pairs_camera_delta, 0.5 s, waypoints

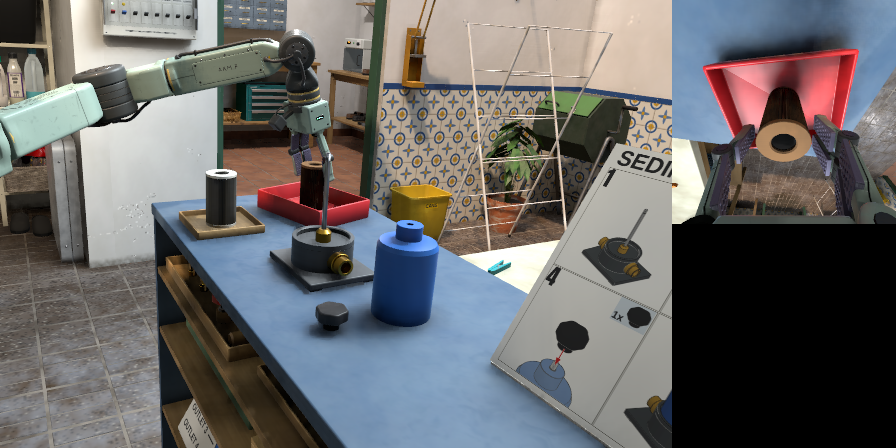R -43 -112 1213, 13 88 46, -64 -29 71, 72. Base. Camera 371, 7 -95 -32

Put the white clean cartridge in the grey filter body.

position x=-35 y=-45 z=-46 rotation rx=+0.0 ry=-0.2 rz=-0.2 grip=+8 | base forward=+0 left=+0 turn_left=+0.0
